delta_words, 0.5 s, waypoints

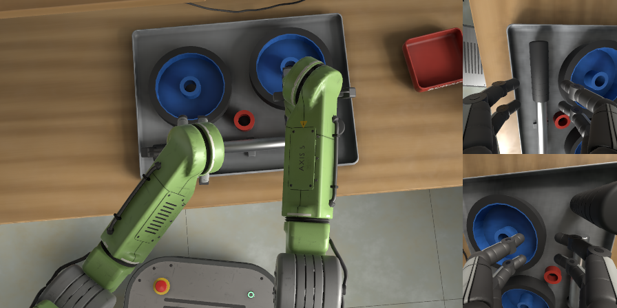R 104 1211 308, -1 99 16, 6 16 -98, 43, tips 18 -30 146, 18 30 146, -18 30 146, -18 -30 146. L -98 1208 209, -9 98 16, -2 -17 99, 60, tips 18 38 146, 18 -38 146, -18 -38 146, -18 38 146. Camera 1284, -2 99 17, 100 2 0

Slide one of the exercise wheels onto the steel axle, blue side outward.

R down 6 away 3 ccw 1 open 1t500500500i500500500m500500500r500500500 L right 1 down 3 ccw 1 open 1t500500500i500500500m500500500r500500500
